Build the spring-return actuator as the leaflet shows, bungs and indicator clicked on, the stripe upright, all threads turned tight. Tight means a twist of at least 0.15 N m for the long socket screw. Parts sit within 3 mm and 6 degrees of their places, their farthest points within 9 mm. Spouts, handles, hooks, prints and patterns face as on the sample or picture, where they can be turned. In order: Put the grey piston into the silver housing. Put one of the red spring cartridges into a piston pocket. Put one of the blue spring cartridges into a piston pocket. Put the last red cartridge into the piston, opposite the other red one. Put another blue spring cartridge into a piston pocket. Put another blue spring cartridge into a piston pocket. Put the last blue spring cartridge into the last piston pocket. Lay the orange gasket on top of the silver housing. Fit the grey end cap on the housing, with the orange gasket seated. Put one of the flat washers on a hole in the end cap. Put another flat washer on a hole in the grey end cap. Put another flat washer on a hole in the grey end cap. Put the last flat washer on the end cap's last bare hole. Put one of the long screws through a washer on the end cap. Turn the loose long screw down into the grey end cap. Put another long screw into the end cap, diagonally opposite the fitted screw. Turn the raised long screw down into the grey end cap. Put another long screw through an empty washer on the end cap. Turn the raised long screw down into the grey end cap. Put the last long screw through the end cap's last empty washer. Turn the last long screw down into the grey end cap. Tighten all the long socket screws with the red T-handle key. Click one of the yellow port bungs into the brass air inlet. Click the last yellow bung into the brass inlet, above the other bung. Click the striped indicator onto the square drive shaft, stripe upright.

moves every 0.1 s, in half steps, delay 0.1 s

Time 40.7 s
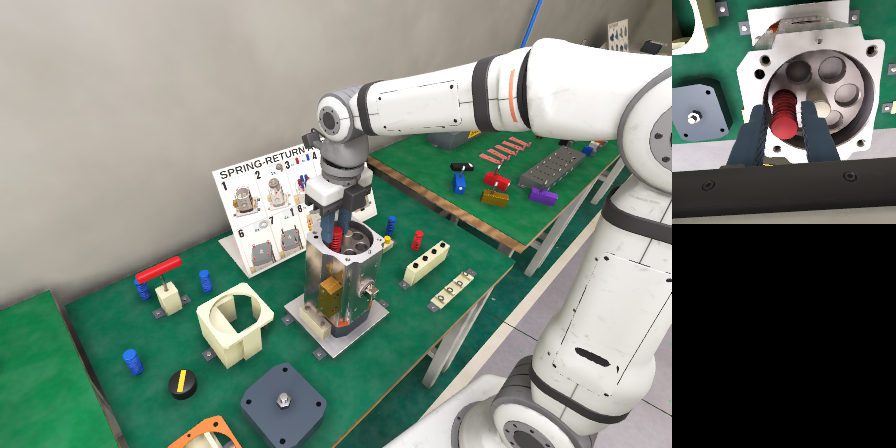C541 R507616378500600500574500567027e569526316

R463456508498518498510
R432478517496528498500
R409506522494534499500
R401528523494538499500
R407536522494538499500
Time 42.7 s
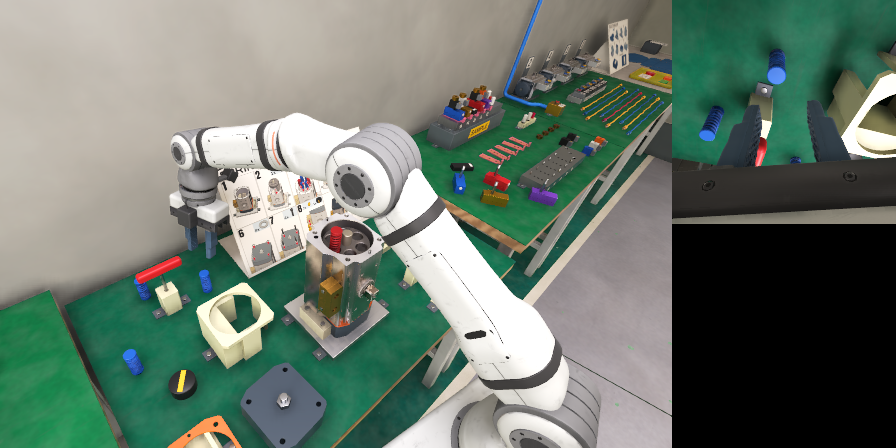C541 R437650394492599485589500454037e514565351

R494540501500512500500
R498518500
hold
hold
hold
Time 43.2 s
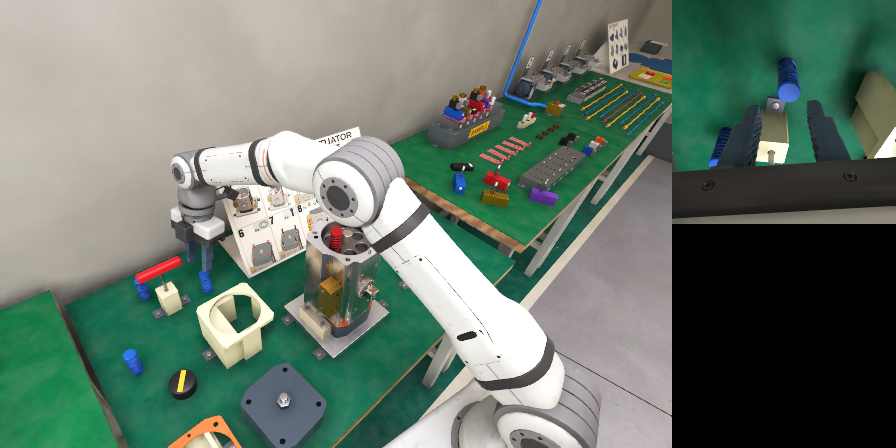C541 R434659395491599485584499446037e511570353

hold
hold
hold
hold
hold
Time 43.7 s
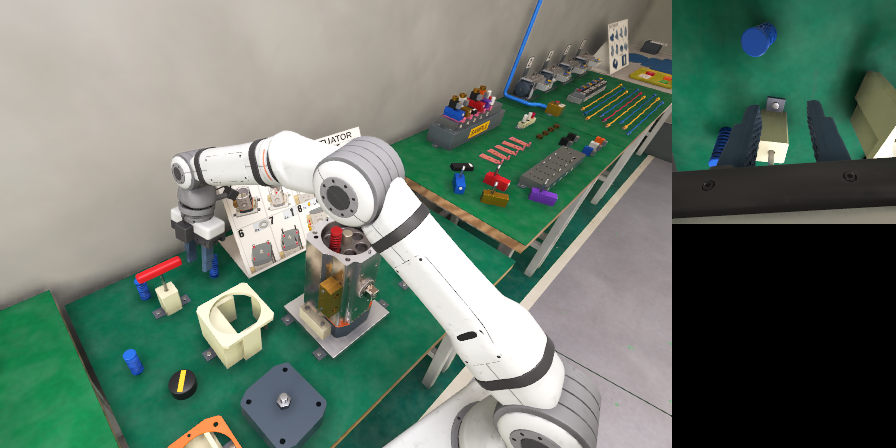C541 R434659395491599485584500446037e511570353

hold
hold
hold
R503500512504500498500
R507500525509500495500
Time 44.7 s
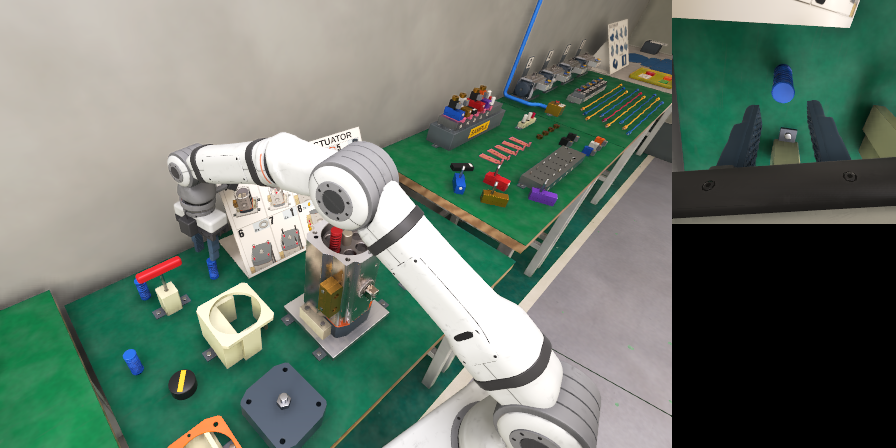C541 R437660405499600498584500446037e510572354

hold
hold
hold
R500512500
R500526500
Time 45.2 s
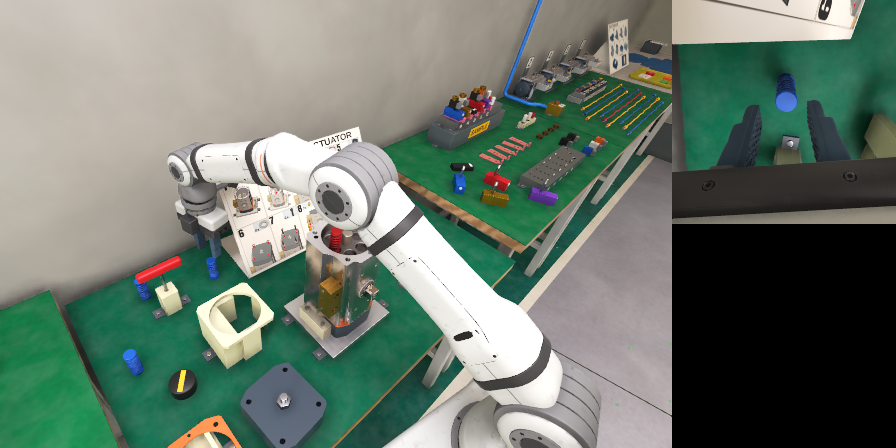C541 R437659406500600500584500446037e510573354

R502542500
R502546500
R502540500
R500530500
R500516500
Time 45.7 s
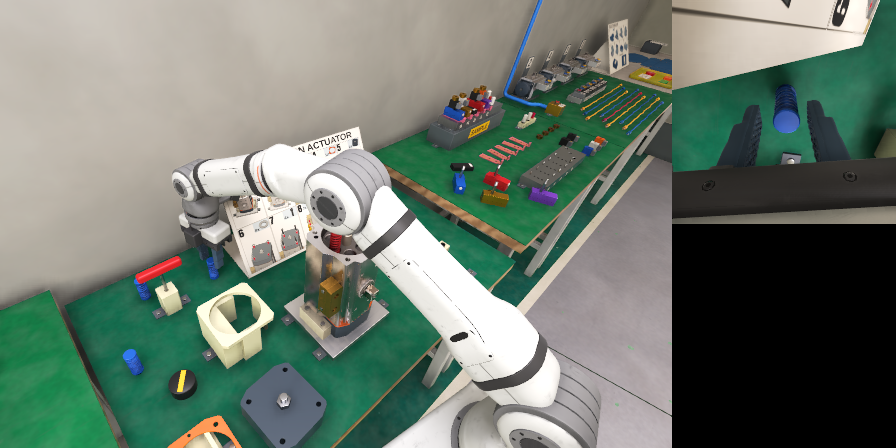C541 R438669406500600500584500446037e508576355

hold
hold
R500498500500500500477
hold
hold
hold
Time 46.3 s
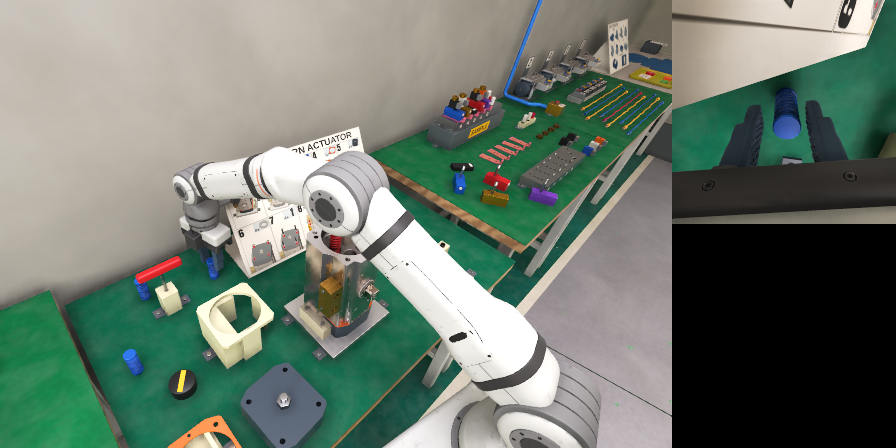C541 R437671406500600500584500446030e508577356

hold
hold
R500490500
R500476500500500500490
R504450498
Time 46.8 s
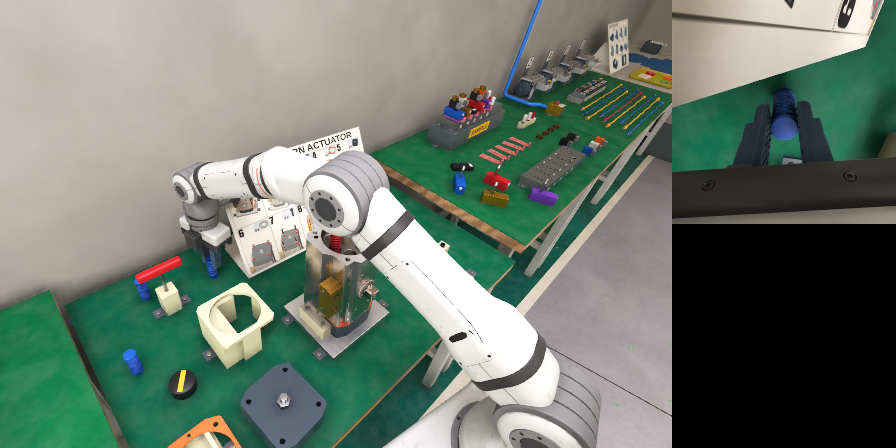C541 R437670406500600500584500446021e508577356

R514422498500498500500
R529402495500496500500
R543394493500494500500
R555396490498492498500
R566400489498492498500
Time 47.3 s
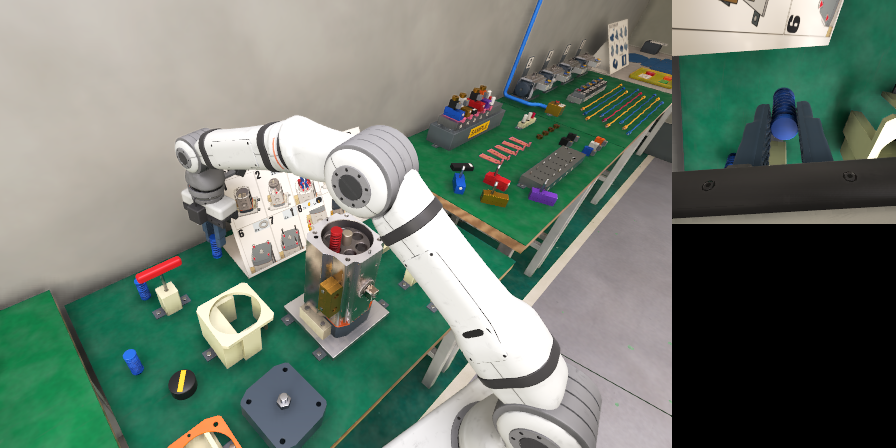C541 R442651405499600500585501448020e514565352

R574406488500492500500
R578408487500492500500
R582412487500492500500
R584416485500492498500
R588420486500492498500
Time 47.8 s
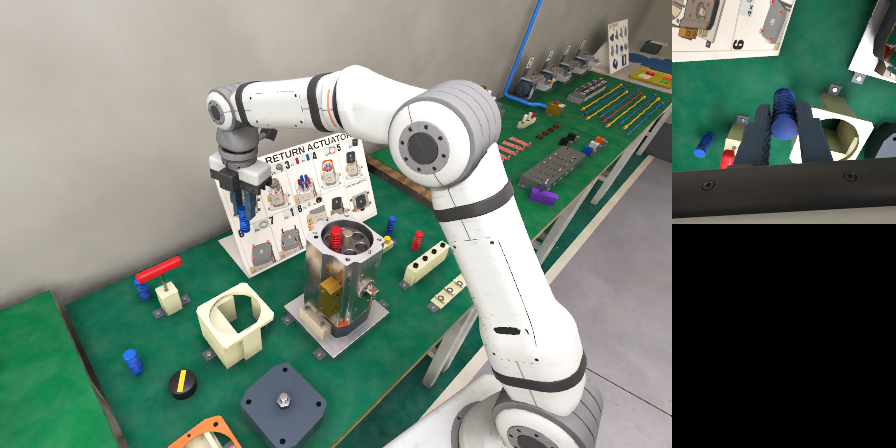C541 R463625402499600500589501455020e531547344

R588420484498492500500
R591426482498492500500
R595430478500492500500
R600436473500492498500
R600444467500492498500
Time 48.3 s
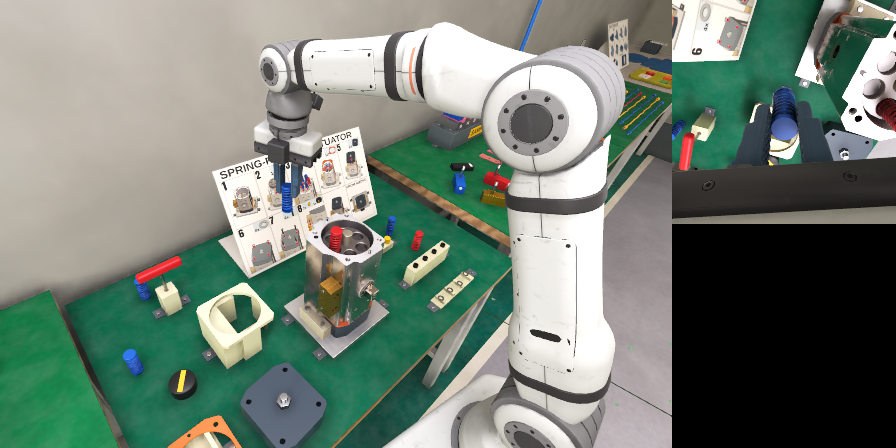C541 R486606397499600500592501462020e550534333

R603456461498492498500
R604470453500492500500
R598484451500494500500
R584500449500494498500
R563510459
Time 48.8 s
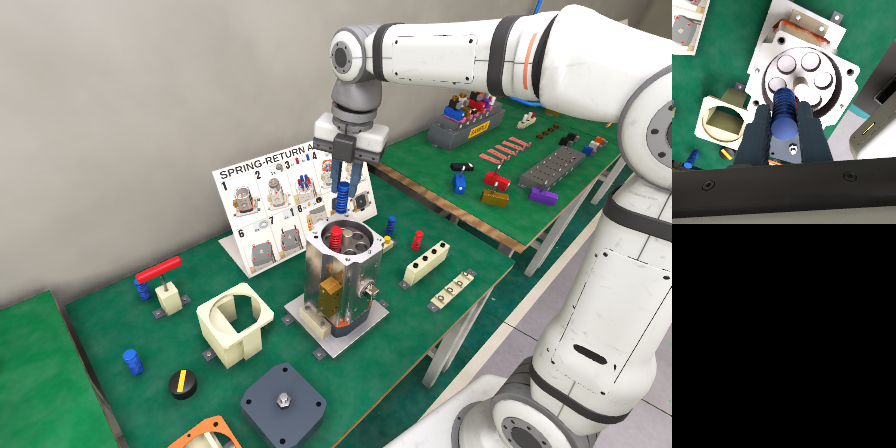C541 R512598386499600500595501468020e569526317

R542514470
R524508483
hold
R502500498
hold
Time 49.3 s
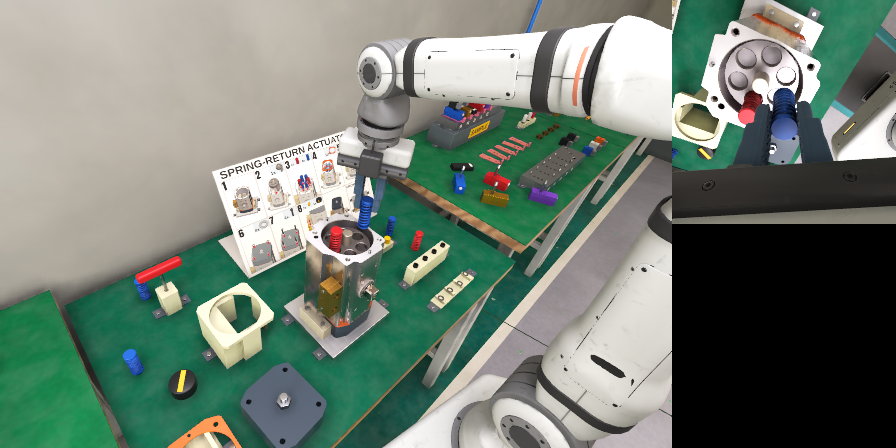C541 R520600380500600500595500469020e577525308

hold
R502514500
R504530498
R504550498498498500500
R500558498
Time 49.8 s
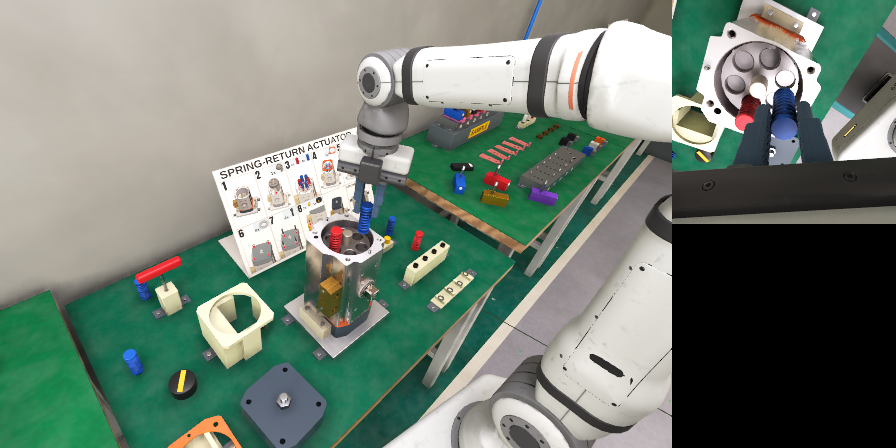C541 R520604380500600500595500469020e576525309

R500554500500500500500
R500538500
R500528500
R500522500
R500518500
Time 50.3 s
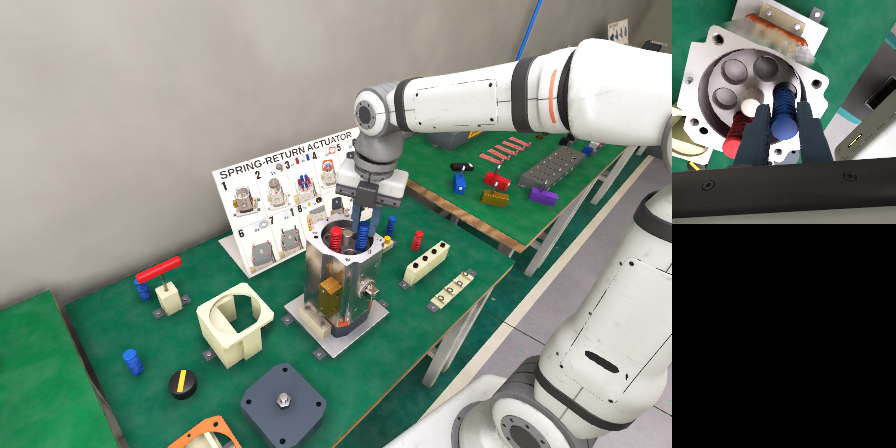C541 R520614380500600500595500469020e575525311

hold
hold
R500506500
R500492500
R500472500
R500454500
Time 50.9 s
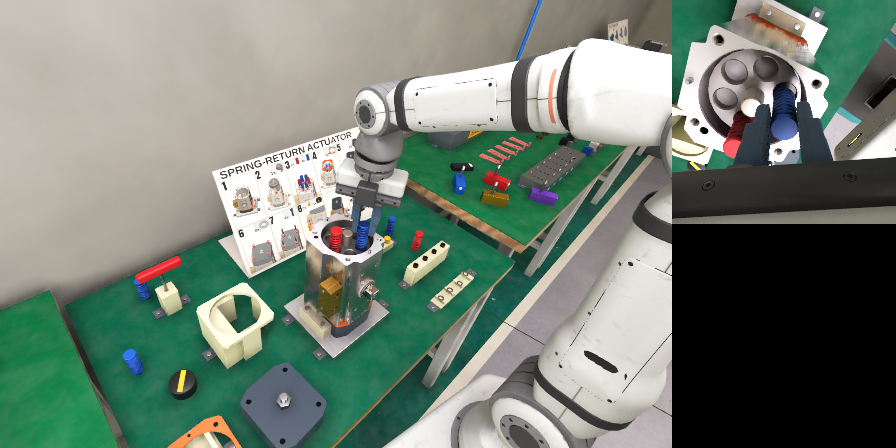C541 R520614380500600500595499469020e575526311

R500446500
R500448500
R500456500
R500468500
R500482500
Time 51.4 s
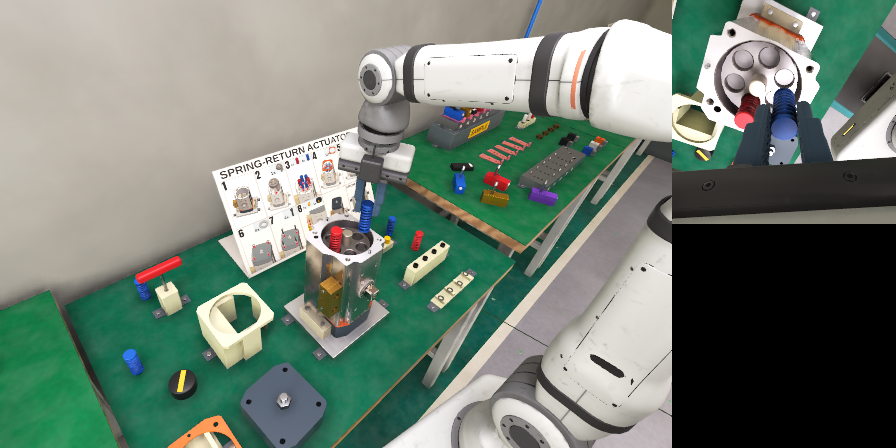C541 R520602380500600500595500469020e577525308

R500494500
hold
hold
hold
R500514500
R500530502500500498500
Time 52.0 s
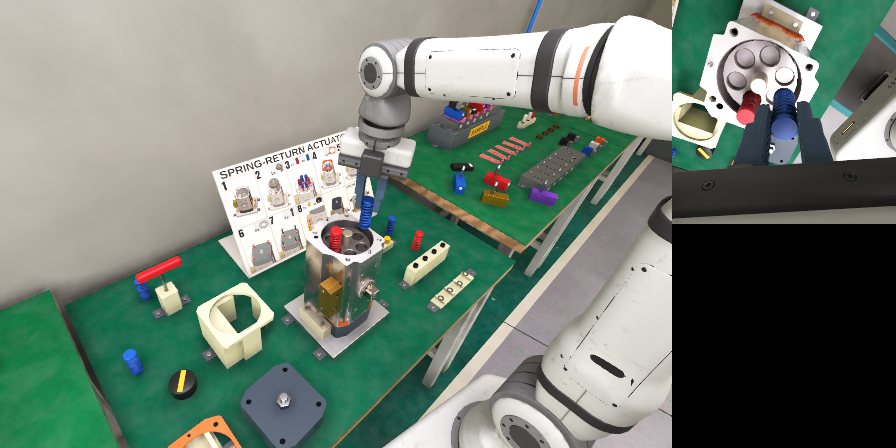C541 R520600380500600500595500469020e577525308

R500550502
R500558500
R502552498
R502538500
R500528500
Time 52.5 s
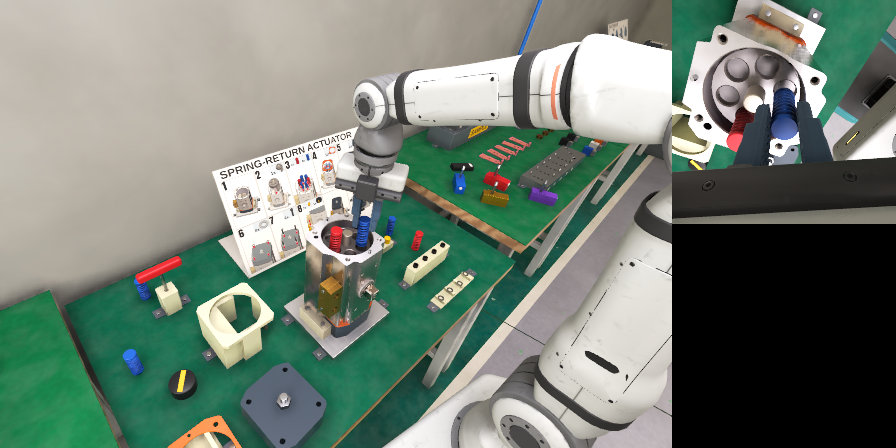C541 R520613380501600500595499469020e575525311

R500522500
R500514498
hold
hold
hold
R498498498500500500510
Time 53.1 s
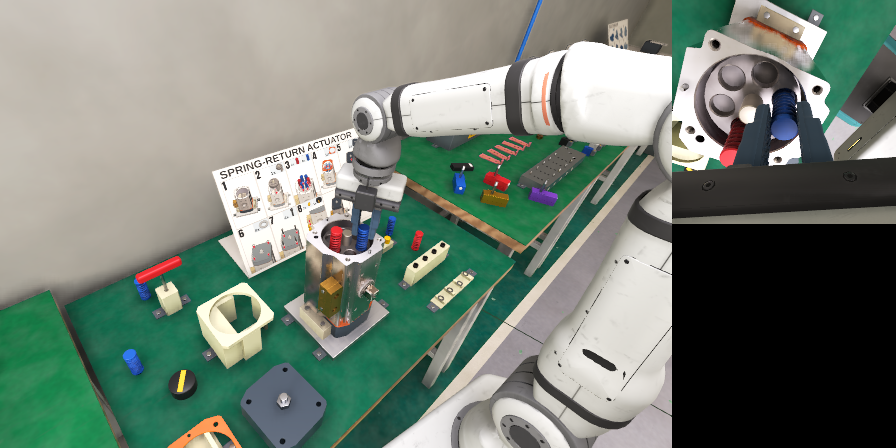C541 R521617380502600500595498469020e574526312

R498498498500500500507
hold
hold
R500492500
R500480500
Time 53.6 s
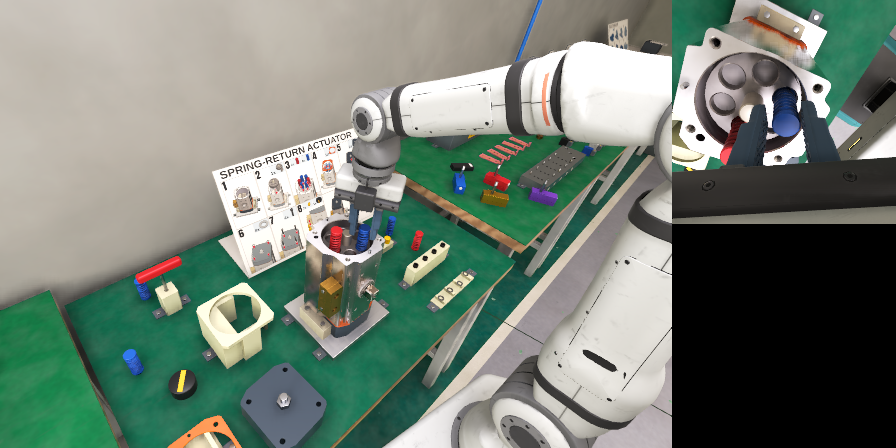C541 R520617380502600500595498469027e574526312

R505464507
R512452517500498502500
R528466535500496500510
R546496557500494500500
R558528573500492500500
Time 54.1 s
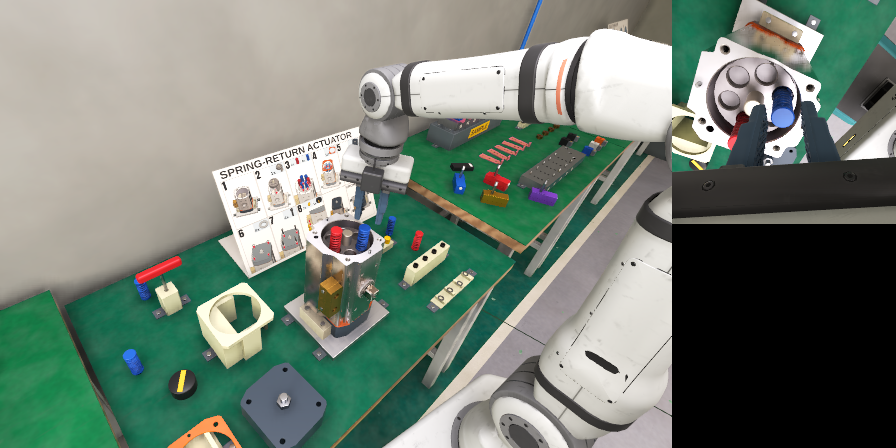C541 R523608384501600500596499470027e575525311

R562548577498492500500
R562558575500492500500
R560562575500490500500
R558566573500490500500
R558568573500490500500
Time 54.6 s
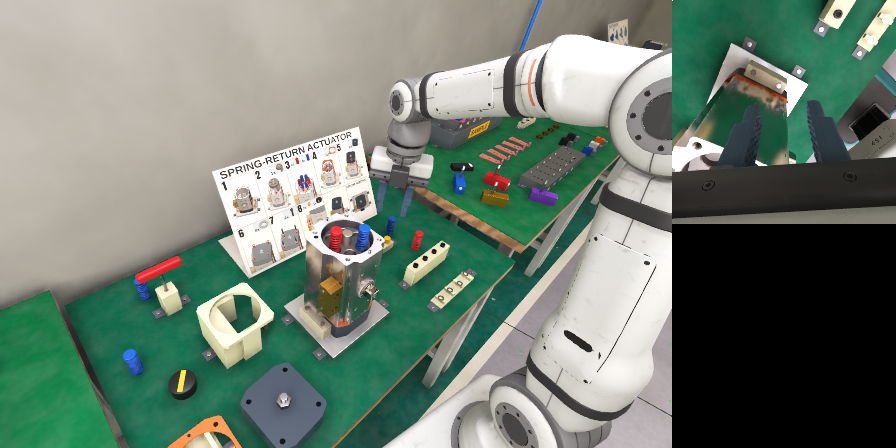C541 R538620402501600499597499477037e572527323

R557570571502490500500
R557570571502490500500
R555572568500490500500
R555574568500492500500
R555572568502492500500
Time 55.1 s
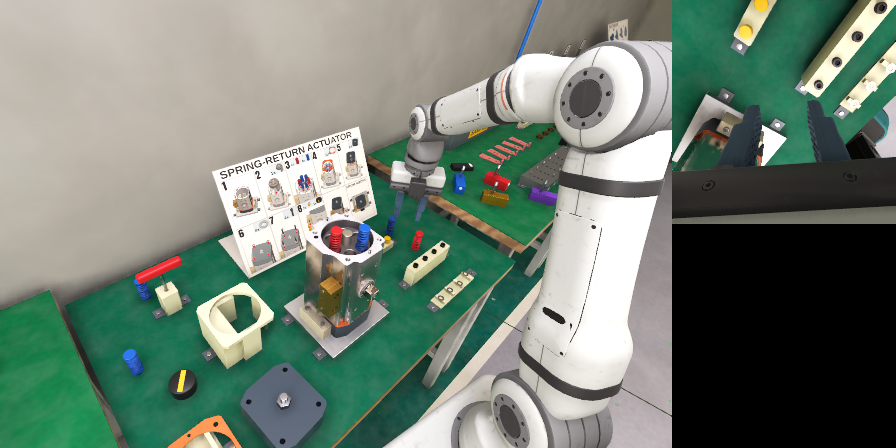C541 R553637420500600499599500486037e571533342

R555572567502492500500
R549568564500492500500
R542560555500494500500
R534546542502496500500
R523530527502496500500
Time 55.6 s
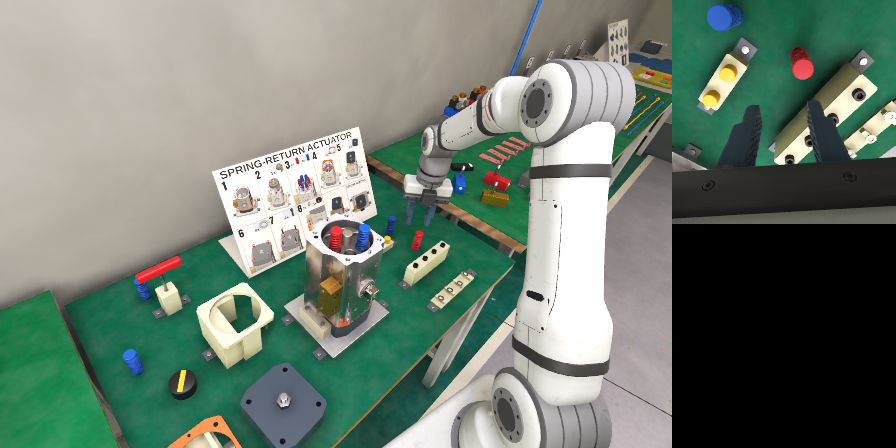C541 R566655437500600499600500493037e573543361

R514518516
R505508507
hold
hold
hold
hold
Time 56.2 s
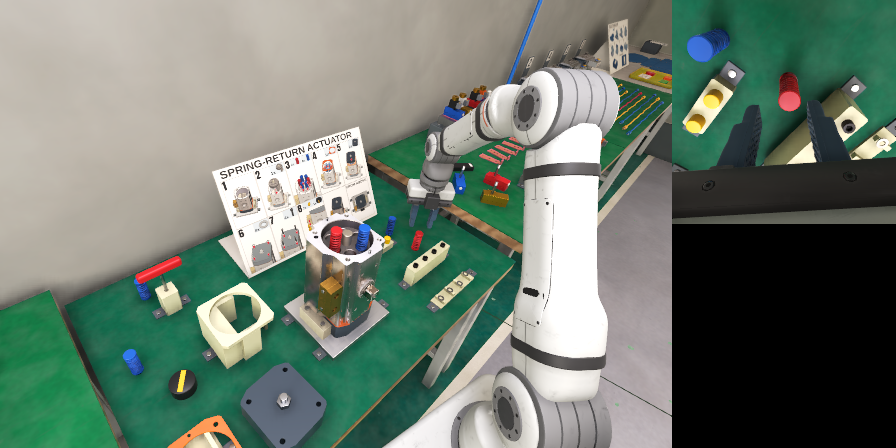C541 R569660441500600499600500495037e575546366

R502512500
R504526502
R506542503
R504546502
R502542500
R500532500
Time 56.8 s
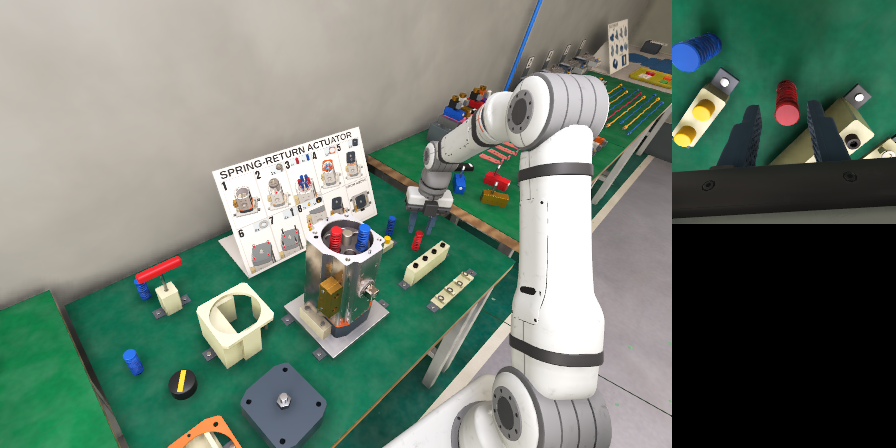C541 R570667441500600499600500495037e575549370

hold
hold
R500500500
R500500500500500500477
hold
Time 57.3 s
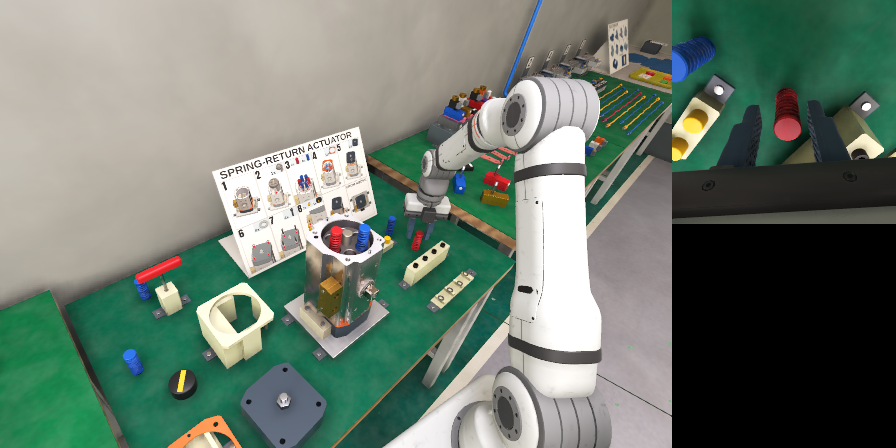C541 R570671441500600499600500495037e575551372

hold
hold
hold
hold
R500492498
R500478498500500500490
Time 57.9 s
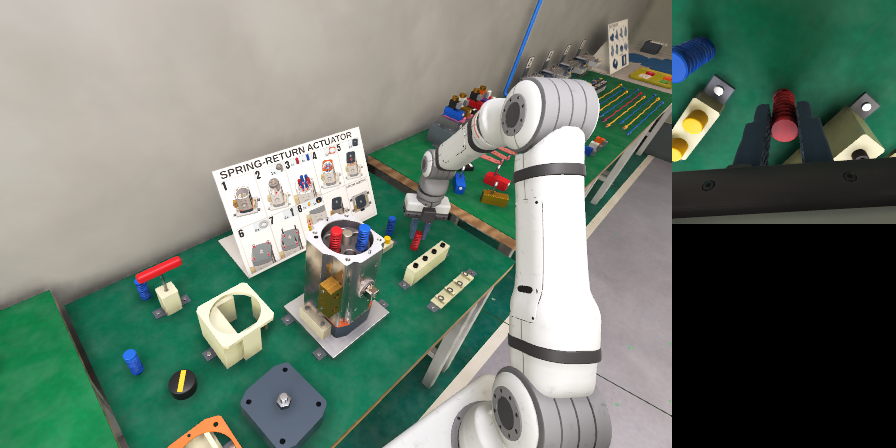C541 R570671441500600499600500495021e575551372

R495454493
R485430486
R473414471
R460408459
R451410450
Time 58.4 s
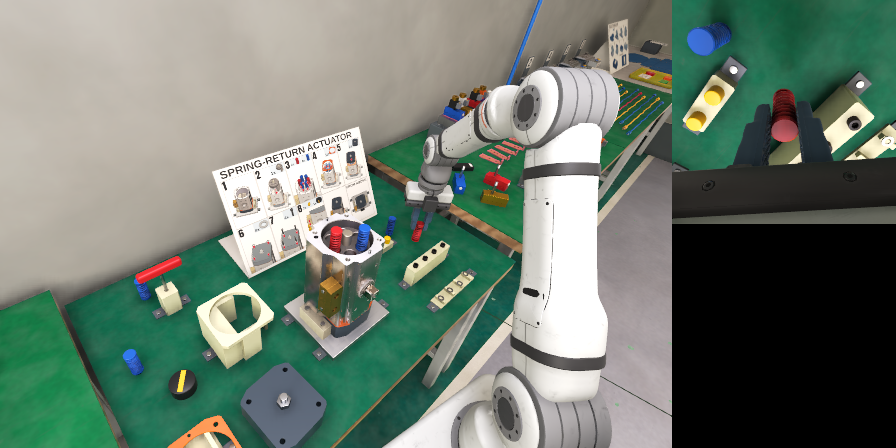C541 R568658438500600500600500495020e574544364

R446412446
R444416441
R442420439
R440422439
R439424437
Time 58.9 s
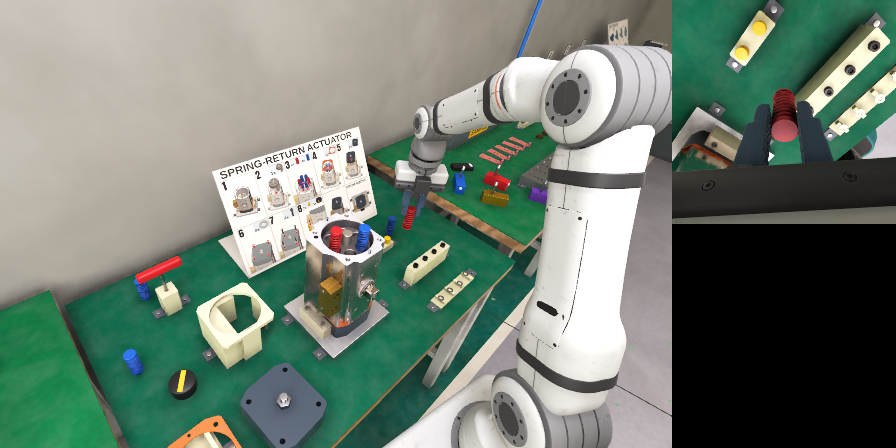C541 R554636424500600500600500495020e571534344

R439424437
R439424437
R439424437
R437426437
R437428435
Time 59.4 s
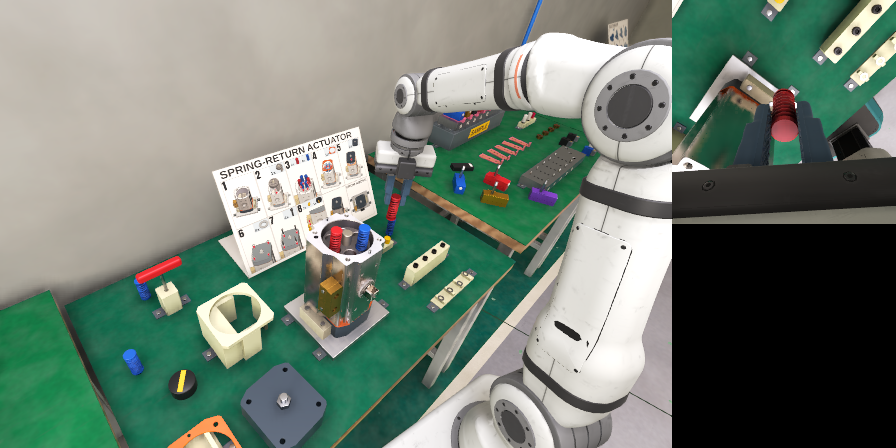C541 R538617408500600500600500495020e571528327

R437430435
R441438437
R444448443
R455470457
R471492473
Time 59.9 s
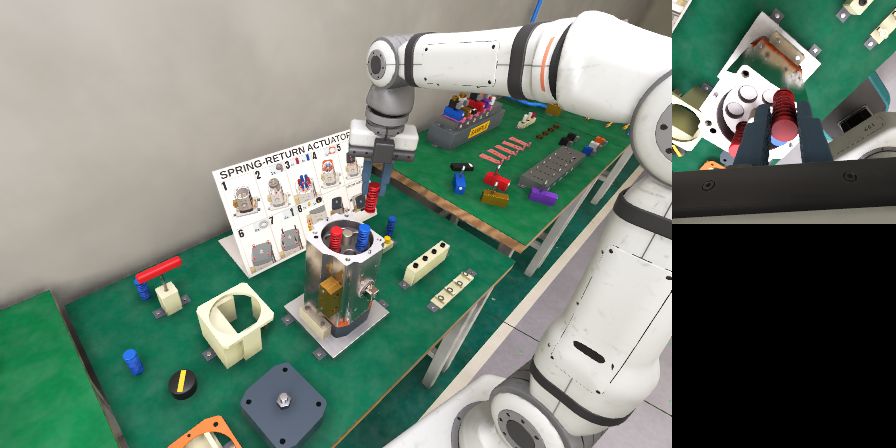C541 R523601392500600500600500495020e573526315

R485506486
R495506493
hold
hold
hold
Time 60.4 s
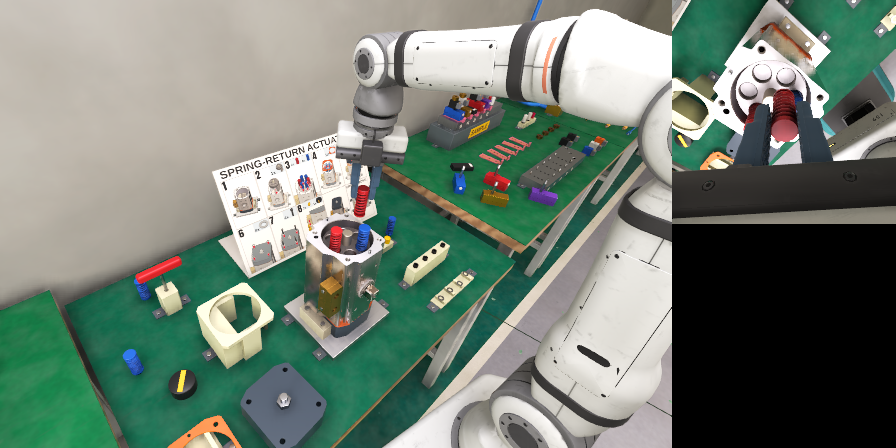C541 R518600388500600499600500495020e573526314

R502514502
R504532500
R504550500
R502558500
R500552500
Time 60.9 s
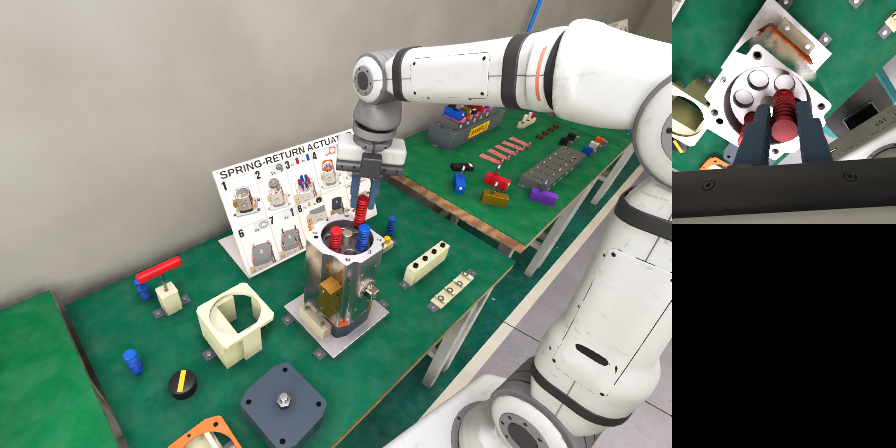C541 R519607388500600499600500495020e572526315

R500540500
R500530500
R500524500
hold
R500504498
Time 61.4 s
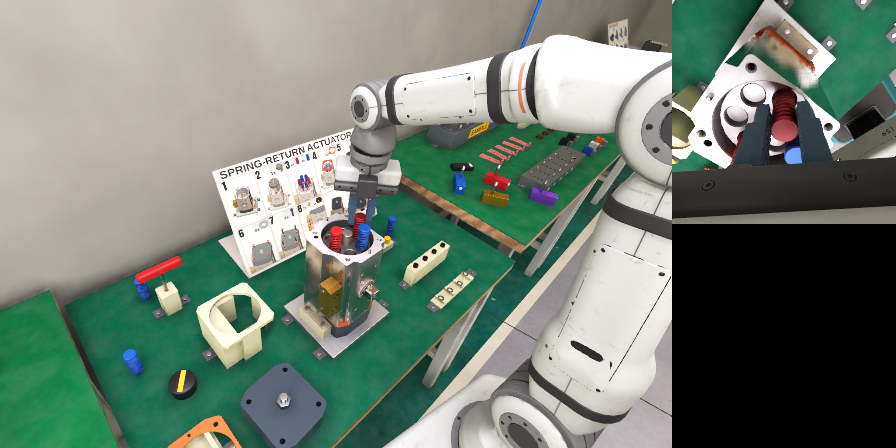C541 R519616388500600499600500495020e570526317

hold
hold
R500498500500500500510
R500498500500500500507
hold
R500500500
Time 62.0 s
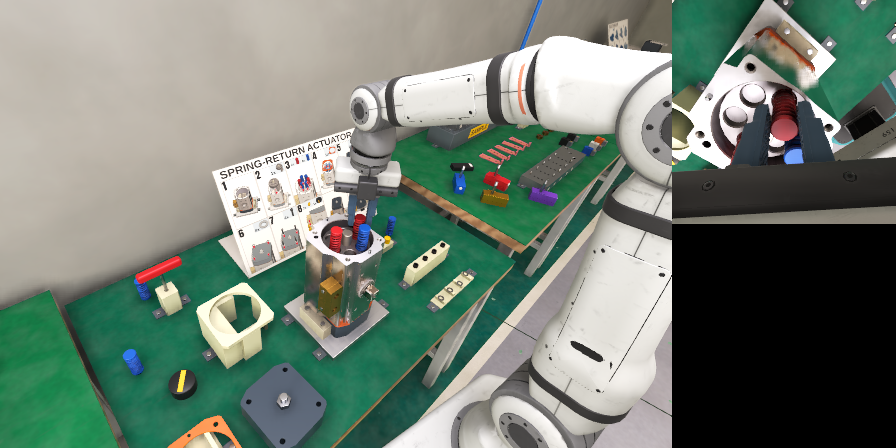C541 R519617388500600500600500495027e570526317

R500498500
R500486500
R500472502
R505458511
R513456526500500500510
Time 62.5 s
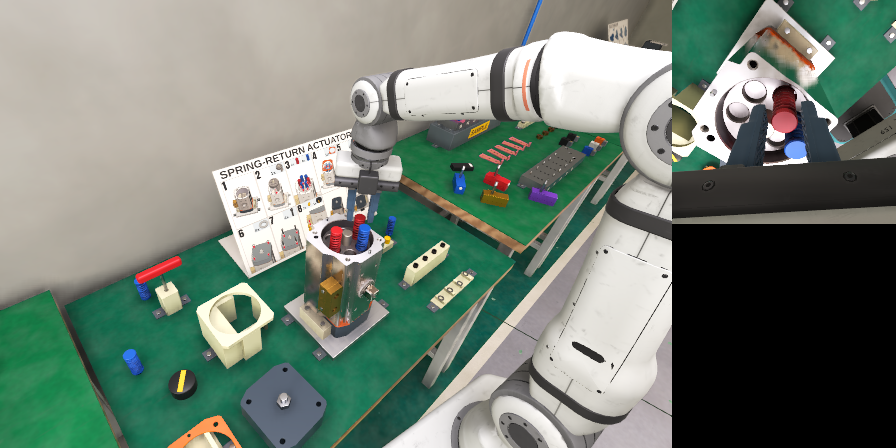C541 R519613389500600500600500495027e571526317

R526480551
R536512572
R541540585
R543552585
R543560583
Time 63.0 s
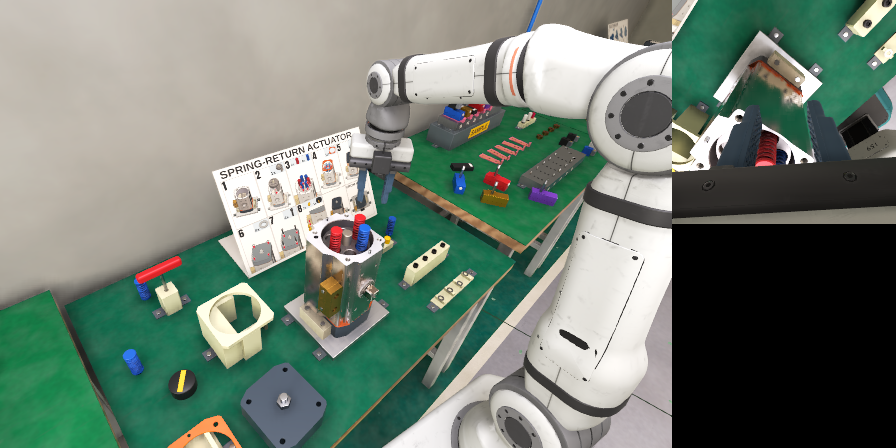C541 R527614404500600499600500495037e569528324

R543564583
R541568583
R540568579
R540570579
R540570577
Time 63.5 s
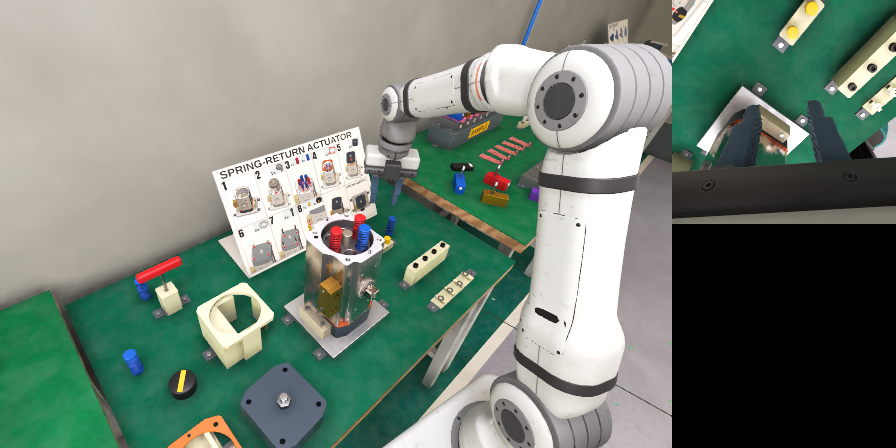C541 R538630425500600499600500495037e566534343

R540572577
R538572577
R538572577
R536570572
R533562564
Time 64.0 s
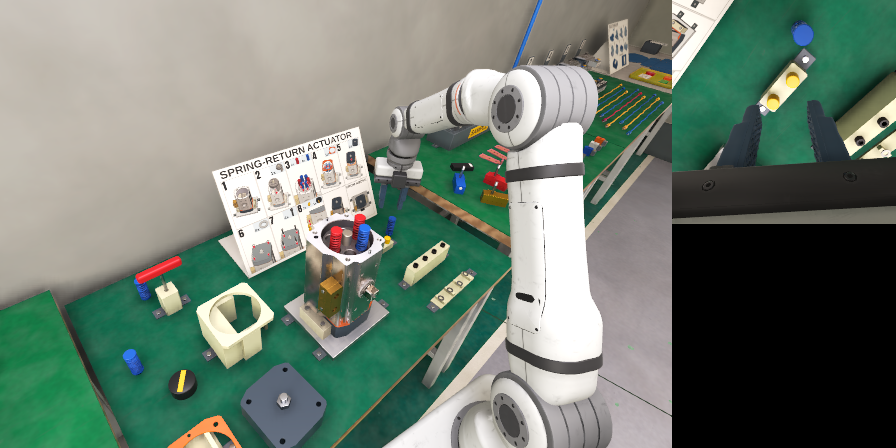C541 R548649445500600499600500495037e565545363

R528552553
R520538538
R513524524
R505510511
R502502504
